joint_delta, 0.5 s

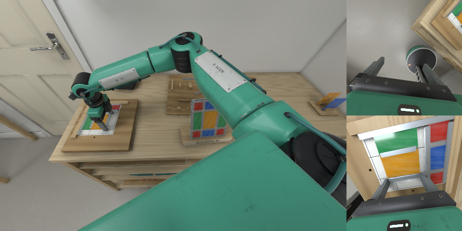R joints 93 6 -105 80 -85 75 10, 596 65 34, 0 0 -100, 89 -45 0, 87. L joints 127 83 -100 127 110 -108 47, 384 402 274, 0 0 -100, 0 -100 0, 110. Torso joints 583. Base. Head -28 52. Camera 121 -33 547, 54 -29 -79, -47 -88 0

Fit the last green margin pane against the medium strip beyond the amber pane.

R520512513514514518499501 B500500500
